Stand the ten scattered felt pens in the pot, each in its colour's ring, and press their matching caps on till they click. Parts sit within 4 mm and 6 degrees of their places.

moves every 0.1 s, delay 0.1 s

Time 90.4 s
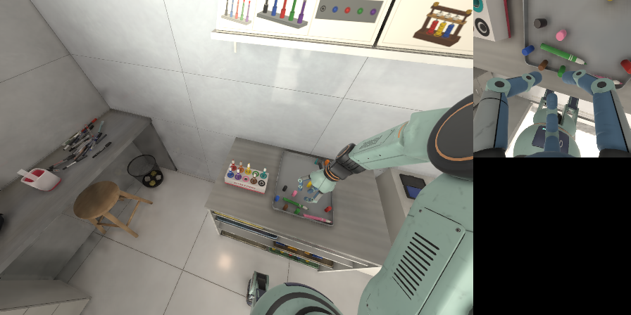C552 R577661323477597499569516429035t500475646i522512646m478513646e573529277

R519510482495530491500
R518512482496531491500
R518513482496532492500
R517515482497532493500
R517518484498531493500
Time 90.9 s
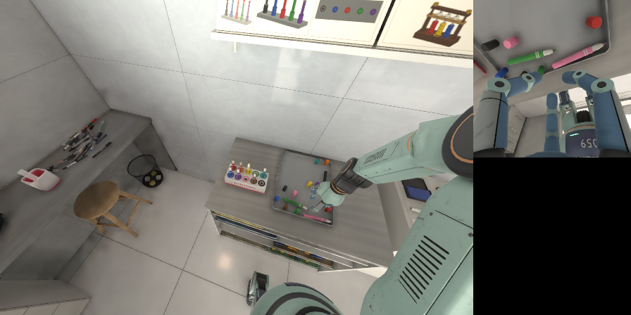C552 R588668313492600500519502402035t500475646i522512646m478513646e576529276

R514521486499528494500
R509523490499524496500
R506518494499517497500
R503509498
R500502500500502500500
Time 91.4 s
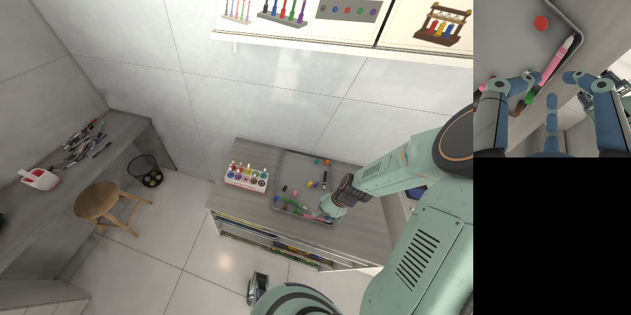C552 R594678308500600500477500403035t500475646i522512646m478513646e579535280

hold
hold
hold
R501509504500499499500
R503518507
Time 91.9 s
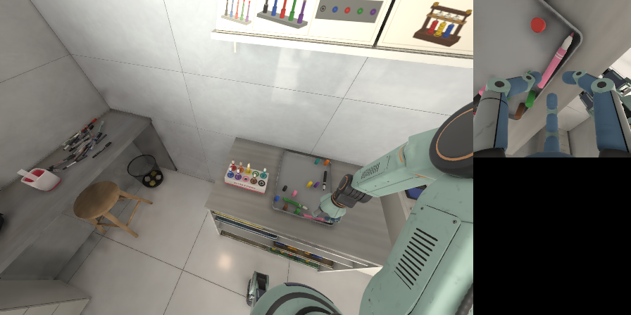C552 R594678308500600500476500403035t500475646i522512646m478513646e580536282

R502522505
R501520502
R500516500
R500511500
R501506504
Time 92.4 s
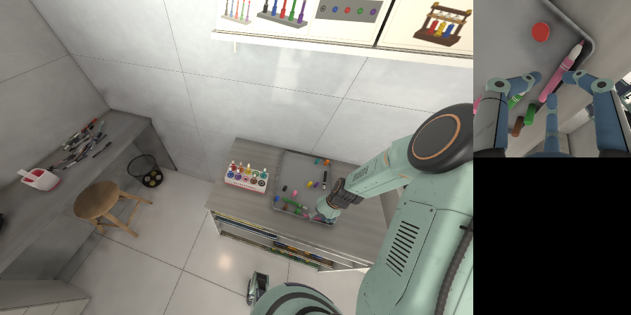C552 R594688310500600500477500403035t500475646i522512646m478513646e583544288

R502502508
R502501508
R501501506
R500498504i501501501
R500495501m499500501
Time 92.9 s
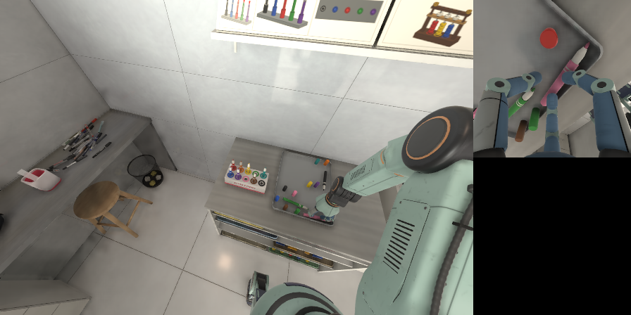C552 R595689313500600500476500403034t500475646i522512646m478513646e582544288

R499496496
R498500491
R498504493
R499507498
R501505503
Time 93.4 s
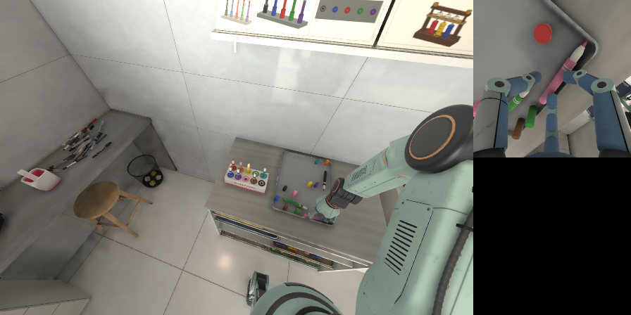C552 R595689311500600500477500403035t500475646i522513647m478513647e582544288

R502504507
R502504508
R502503506i501499500
R501500503
R501496501i501500501
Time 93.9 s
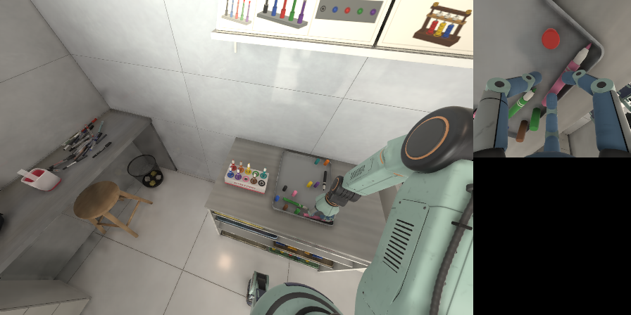C552 R595689313500600499476499403034t500475646i521513646m478512646e582545288

R506489497501500501500m499501501
R512482493501500503500
R515479491501500505500m501500500
R513481491501500505500m501500499
R508489495
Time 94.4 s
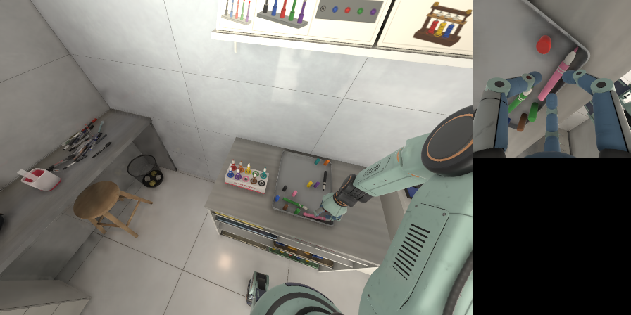C552 R600681311495600501477500403036t500475646i523513647m478513647e586538281

hold
R500500500500500500500
hold
hold
hold
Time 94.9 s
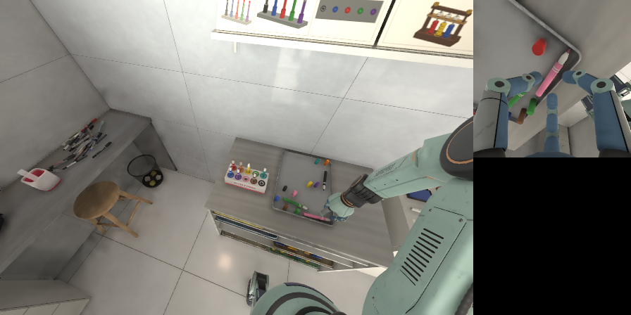C552 R601679310494600502476500403035t500475646i522513647m478513646e586538280

hold
R494494500501500498500
R488490501502500496500
R484494501504501495500
R483502501505501494500
R488503501
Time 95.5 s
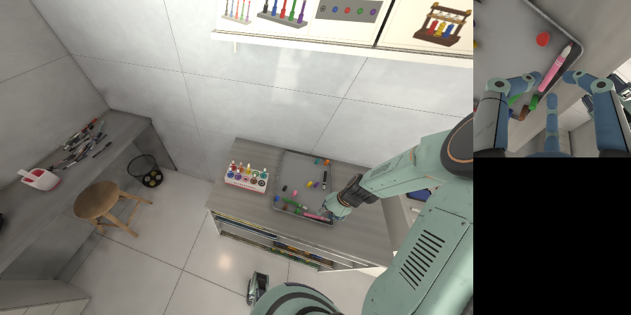C552 R596677310500600506476506403035t500475646i522513647m478513646e580534279

hold
hold
hold
hold
hold
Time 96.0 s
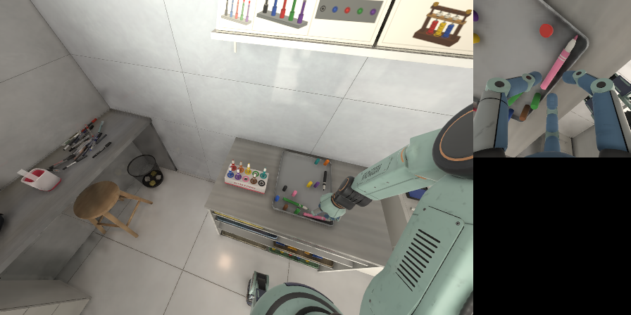C552 R594678310502600508476508403035t500475646i522513647m478513646e579534280

R500501500
hold
hold
hold
R500510500
R501520501500500499500
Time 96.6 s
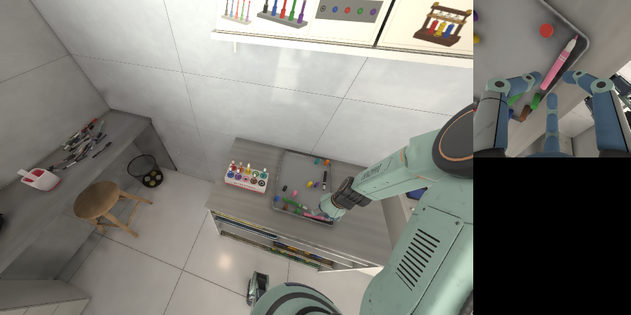C552 R594680310502600508476508403035t500475646i522513647m478513646e580535281

R501523501
R500522501
R500517500
R500511500
R501505504
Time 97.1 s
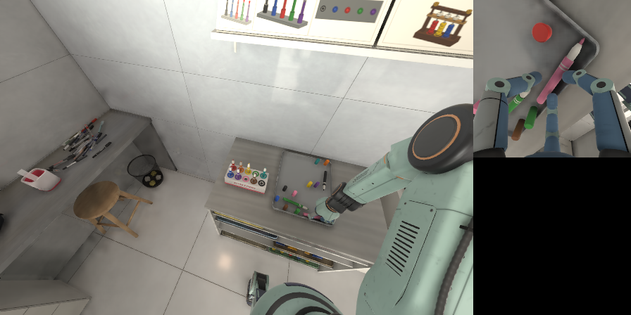C552 R595690311503600507476508403035t500475646i522513647m478513646e583543287

R502501508
R502500508
R501499506
R501496504
R501493501
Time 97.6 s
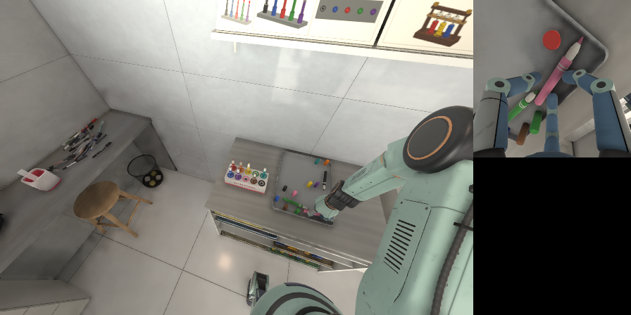C552 R595689314503600507476508403035t500475646i522513647m478513646e583544288

R506488497498500501500
R511484494496500502500
R514482493495500501500
R513483493495500501500
R508489495
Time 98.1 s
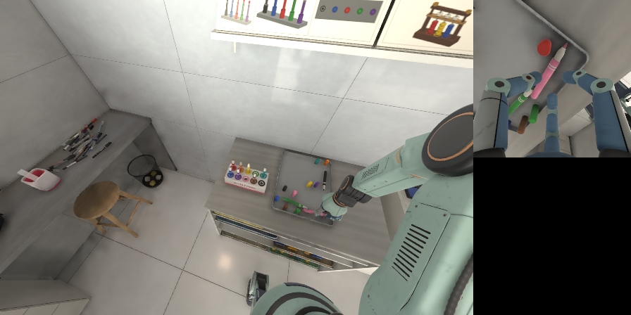C552 R601681311501600501476501403035t500475646i522513647m478513646e584538282

hold
hold
hold
hold
R501511502
R501521504
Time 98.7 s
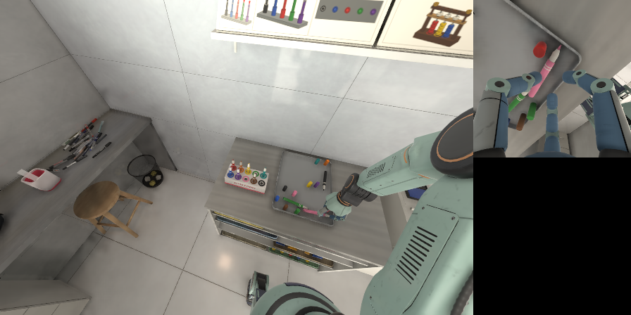C552 R602682311500600500476501403035t500475646i522513647m478513646e584539283

R500525504
R500523502500500500500
R500518499
R500511500
R500505500
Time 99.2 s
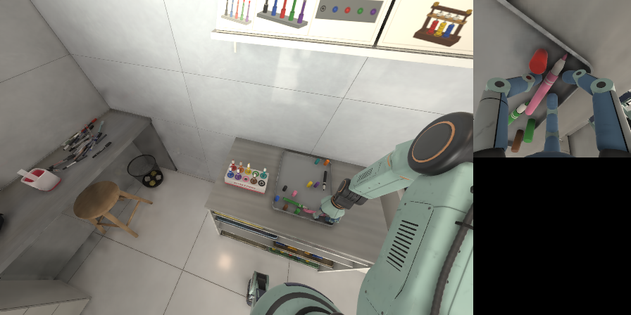C552 R602692312500600500476500403035t500475646i522513647m478513646e587548288

R500502500
hold
hold
Rt500504500i495498500m504498500
hold
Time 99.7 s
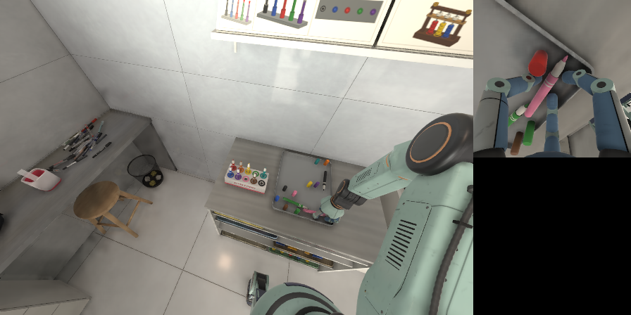C552 R602693312500600500476500403034t500475646i522512647m479512646e587548289

Rt500504500m504498500
Rt500504500i495497499m504498500
Rt500504500i495497500m504498500
Rt500504500m504497500
Rt500502500i496498500
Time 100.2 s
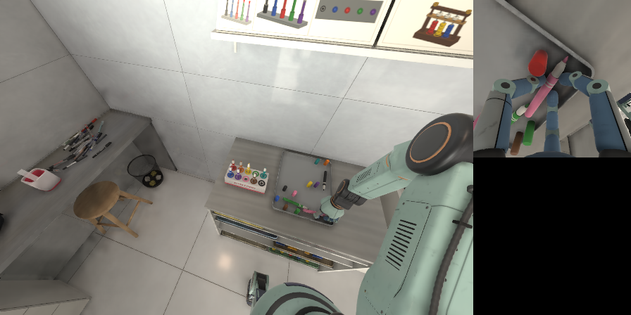C552 R602693312500600500476500403022t500481646i517510647m484510647e587548289

Rt500501500i498499500m501499500
Rt500507497i491494495m508495496
Rt500513493i483490490m515491490
Rt500517491i480487487m519488487
Ri485489490
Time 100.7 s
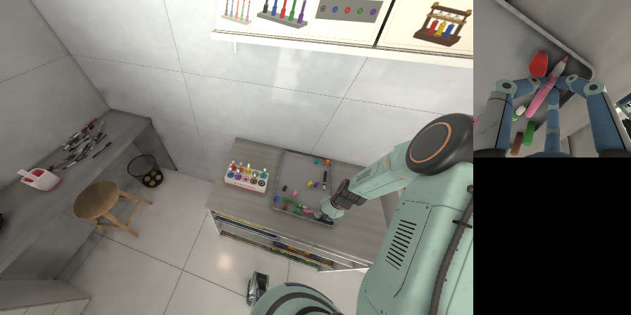C552 R602693312500600500476500403008t500483646i507507642m494507642e587548289

Rm511490492
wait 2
R493483504501498500500
R483466508502496499500
R470461514504492499500
R459464520506488499500
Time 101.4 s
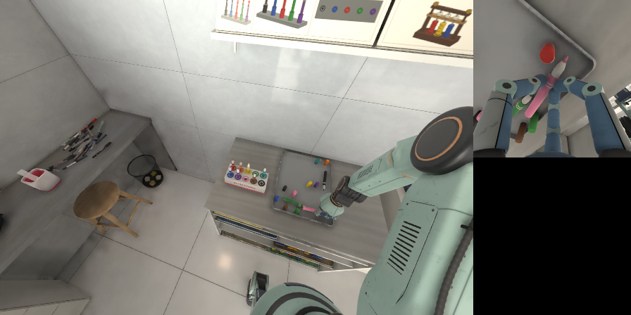C552 R597683314501600503480503402008t500483646i506507642m494507642e580539284

R454467522507483498500
R455471521508479496500
R459475519510475495500
R464479517512472494500
R468483514512472494500
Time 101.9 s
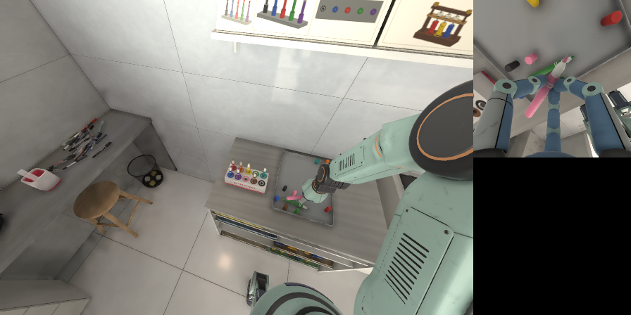C552 R574667326504598519519518403008t500483646i506507642m494507642e563527277

R469484514513471494500
R470486513513472494500
R470488512514472494500
R471488512514473495500
R472488512515472495500
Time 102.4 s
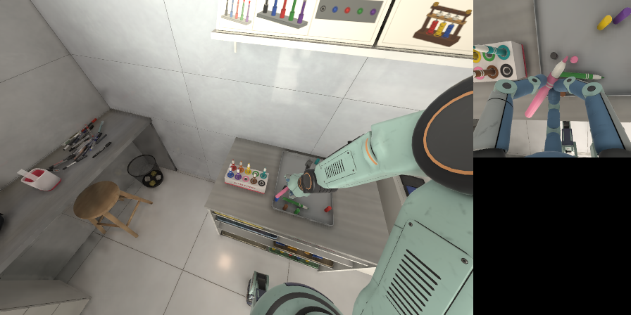C552 R558659334499590544567533434008t500483646i506507642m494507642e557523272

R473489512516472496500
R473489513516472497500
R474490512516473497500
R475490513518474498500
R475491513519474499500
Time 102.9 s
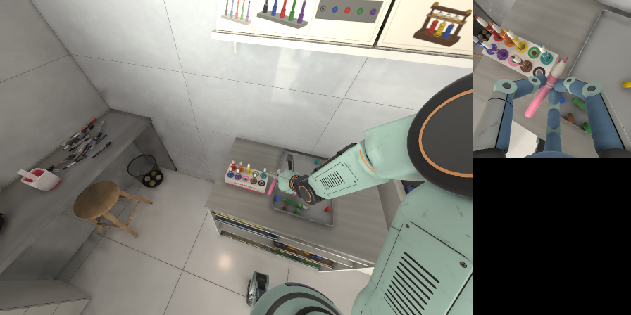C552 R542652341477574563591539487008t500483646i506507642m494507642e557524274

R476492513519474500500
R477493513519475501500
R477495513520475503500
R478497513521476504500
R480498513522477505500
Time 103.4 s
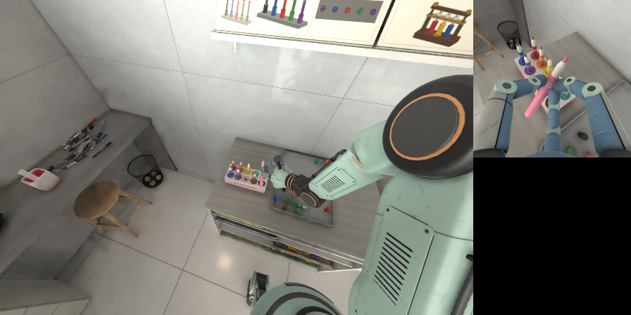C552 R528647348445549567583533544008t500483646i506507642m494507642e562534286

R481500512522478506500
R481502511523478507500
R483505510523479507500
R486508509522481507500
R491512507519484507500
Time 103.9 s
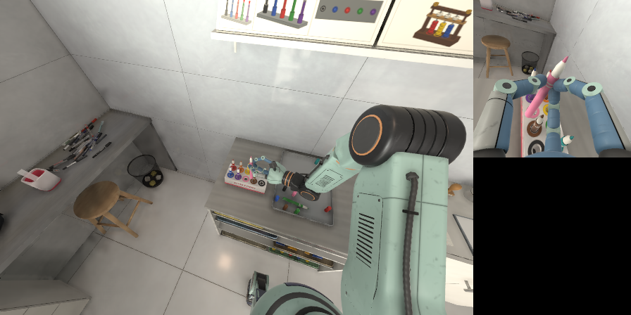C552 R517647354416516552554513583008t500483646i506507642m494507642e567556301

R494514504515487506500
R497509502508493504500
R499503500503498502500
R500501500
hold
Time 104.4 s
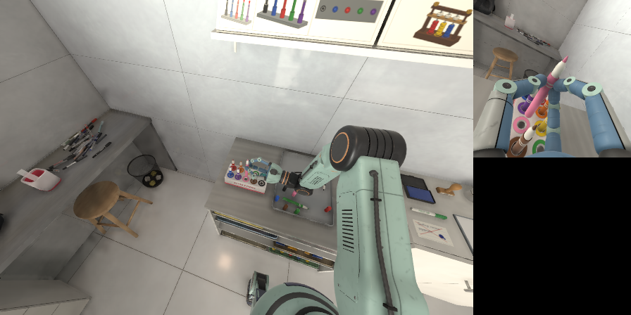C552 R514651355408500540540500592008t500483646i506507642m494507642e568568306

R500501501
R500509501500500499500
R499517501
R500520501
R500518500
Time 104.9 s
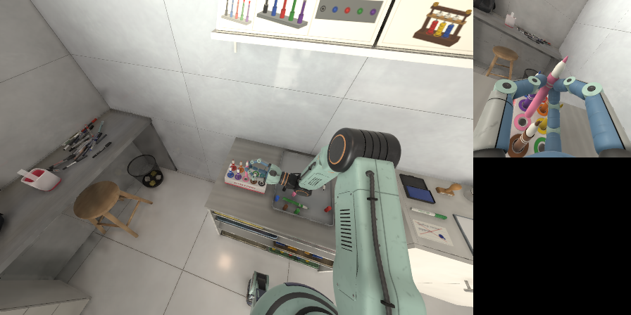C552 R514656355408501540540500592008t500483646i506507642m494507642e568573308

R500516499
R500515500
R500516500
R500518500498500498500
R500516500495500489500
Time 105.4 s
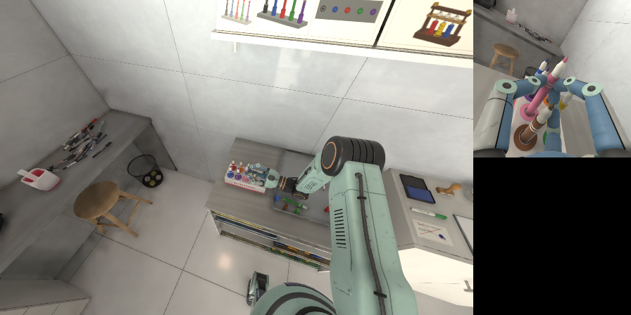C552 R514665355408502540540500592008t500483646i506507642m494507642e569581310

R500513500492500481500
R500509499492500481500
R500507500493500485500
R500504501494500487500
R499502500495500488500
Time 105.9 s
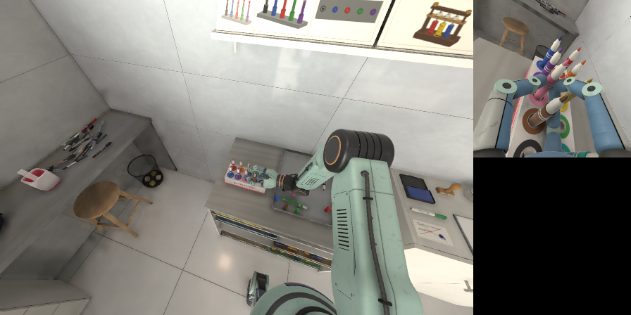C552 R514672355413531538540500592008t500483645i506507642m495508642e566568307

R499501500497500493500i489490492m511490492
hold
hold
R500500500500500499500
hold
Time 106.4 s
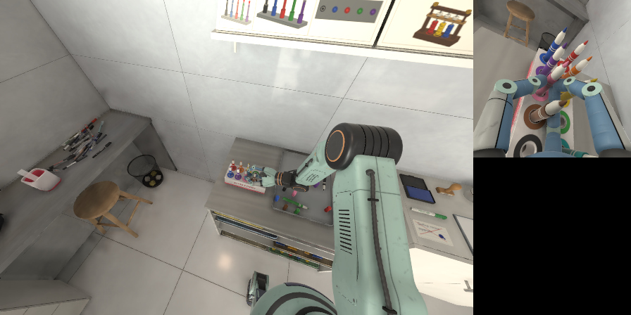C552 R514672355416540537540500592007t500484645i506507643m495507642e564565306

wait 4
R499500501
hold
hold
Rt500508497i494495496m505495496
Rt500499500i499500500m501500500
Rt500498500i502501500m498501500
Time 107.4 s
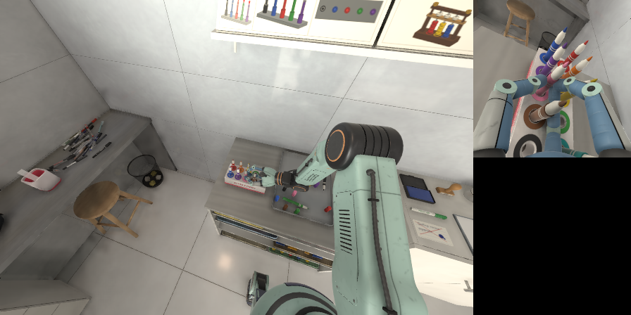C552 R514672355416541537540500592008t500483646i506507643m494507643e564565306

Rt500496500i504502500m497502500
Ri504502500m497502500
Rt500497500
Rt500499500i503501501m497502501
Ri506502502m493502502
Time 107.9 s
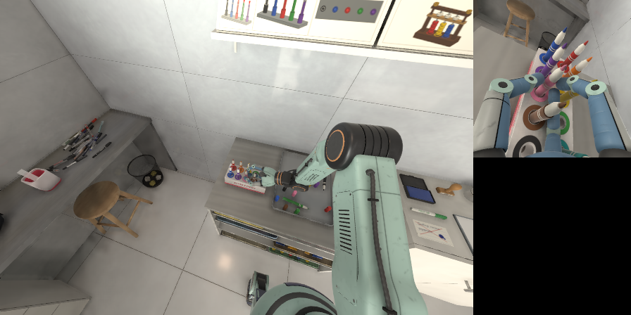C552 R514672356416541537540500592017t500478646i510510643m490509643e564565306

Rt500499501i507502503m492502503
Ri507502503m492502503
R500488500i505501502
R500468500m497501501
R505457500499505497500i502500500m498500500
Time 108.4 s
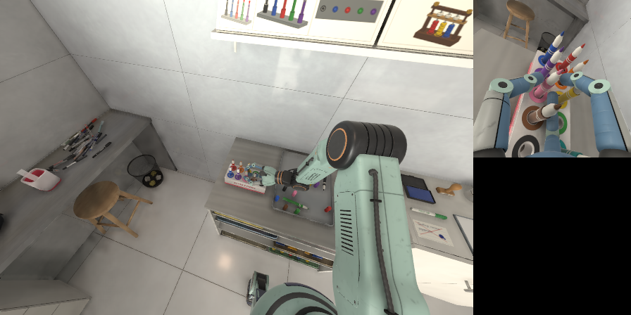C553 R514666355416541537540500592029t500477647i519512646m481512646e564559303

R516456499496514491500
R527466497494521486500i501500500m499500500
R537478497492525485500
R544488497490527485500
R548494498489528486500
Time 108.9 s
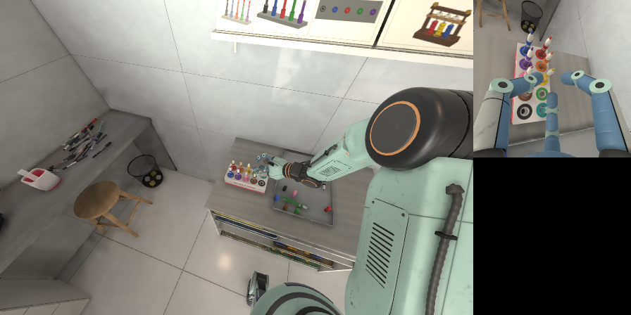C552 R531651355447562557572497570030t500477647i520512646m480512646e561533284

R549498498488528487500
R551501499487529489500
R552504499486530491500
R552506500486530493500
R551509499485529495500
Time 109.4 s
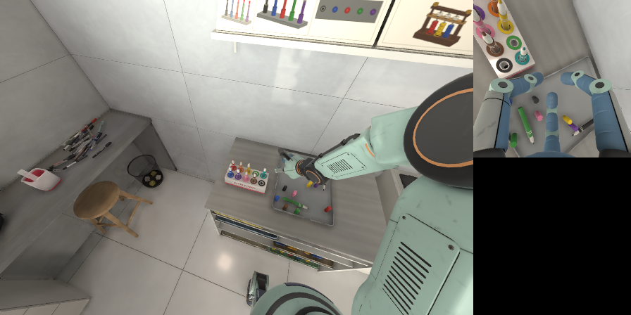C552 R559652354491582556597494524030t500477647i520512646m480512646e560525276

R551510500485530497500
R552512501485531499500
R550513502485530501500
R549515502486530504500
R548519502487530506500
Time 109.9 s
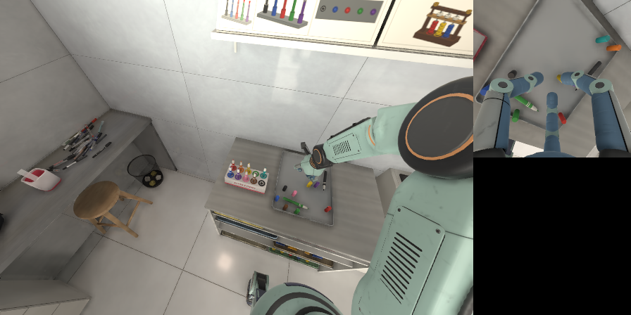C552 R587659352514595529596495471030t500477647i520512646m480512646e566532282

R545523501487529508500
R542527500487528510500
R534530500489525511500
R523531500491519510500
R513524500494513507500
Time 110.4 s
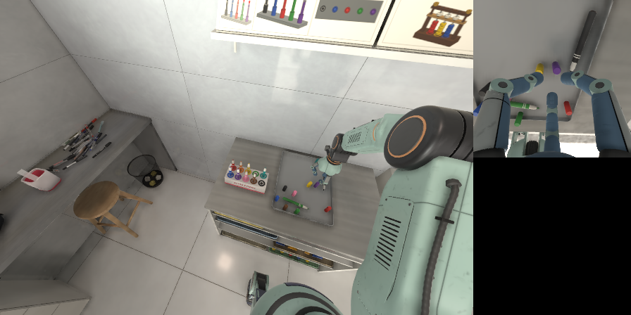C552 R606674352503600502572499431030t500477647i520512646m480512646e580550293

R505511500
R501502500
hold
hold
R500509499
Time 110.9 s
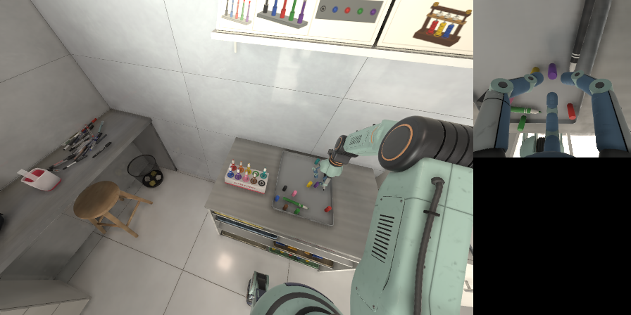C552 R607677352500600500569500427030t500477647i520512646m480512646e582554295

R499519498
R499523499
R500521500
R500515500
R500508500
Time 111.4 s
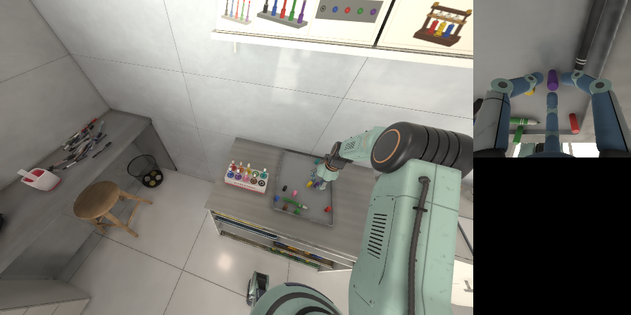C552 R607687351500600500569500427030t500477647i520512646m480512646e584560298

R500503500
hold
hold
Rt500505500i496498500m504498500
hold
Rt500505500i496498500m504498500
